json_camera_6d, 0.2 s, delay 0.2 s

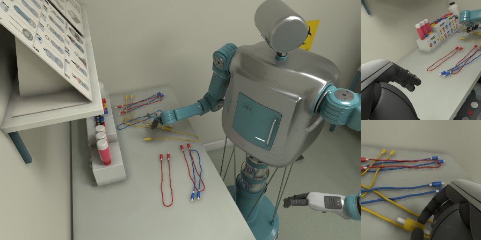R -154 32 1445, -52 60 61, 16 -63 76, 2, tips 18 33 107, 18 57 108, 7 44 65. L 393 271 812, -8 48 88, 98 21 -2, 96, tips 15 12 123, 21 -106 124, 4 -106 125. Base. Camera 978, 0 -77 -64
{"right": {"position": [-0.154, 0.032, 1.445], "rotation": [-0.840, -0.492, -0.227, 0.165, -0.631, 0.758], "gripper": 0.002, "thumb": [0.018, 0.033, 0.107], "index": [0.018, 0.057, 0.108], "middle": [0.007, 0.044, 0.065]}, "left": {"position": [0.393, 0.271, 0.812], "rotation": [0.191, -0.855, 0.482, 0.978, 0.208, -0.019], "gripper": 0.096, "thumb": [0.015, 0.012, 0.123], "index": [0.021, -0.106, 0.124], "middle": [0.004, -0.106, 0.125]}, "base": [0.000, 0.000, 0.000]}

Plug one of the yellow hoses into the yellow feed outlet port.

{"right": {"position": [-0.155, 0.051, 1.461], "rotation": [-0.840, -0.492, -0.228, 0.165, -0.631, 0.758], "gripper": 0.000, "thumb": [0.018, 0.039, 0.104], "index": [0.019, 0.051, 0.105], "middle": [0.007, 0.044, 0.063]}, "left": {"position": [0.393, 0.271, 0.812], "rotation": [0.191, -0.855, 0.482, 0.978, 0.208, -0.019], "gripper": 0.096, "thumb": [0.015, 0.012, 0.123], "index": [0.021, -0.106, 0.124], "middle": [0.004, -0.106, 0.125]}, "base": [0.000, 0.000, 0.000]}
